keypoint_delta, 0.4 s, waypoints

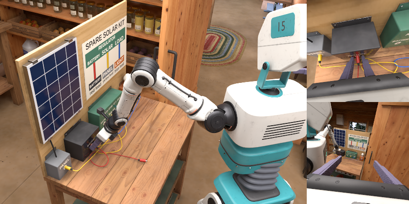R 700 620 1214, -97 15 17, 18 0 98, 128. L -215 1006 1001, -49 86 18, 39 3 92, 30. Base. Camera 1061, 4 59 81, 100 -7 0

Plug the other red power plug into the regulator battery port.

L522474474529500524504500539 B500500500
